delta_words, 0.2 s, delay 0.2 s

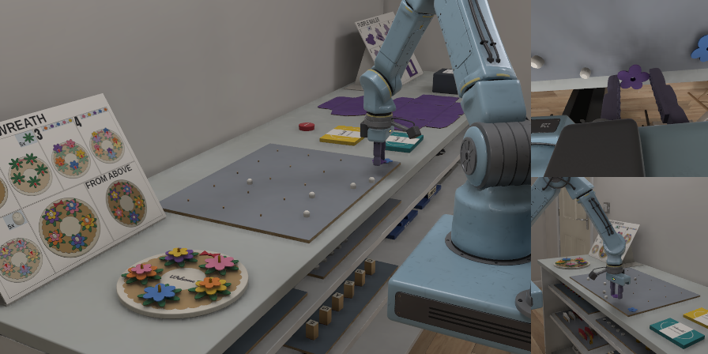R 264 513 1534, -1 100 0, 40 0 92, 34. Base. Camera 563, -1 34 94, 100 3 0

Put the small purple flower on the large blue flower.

R left 53 up 28 near 68 cw 1 close 34 B500500500
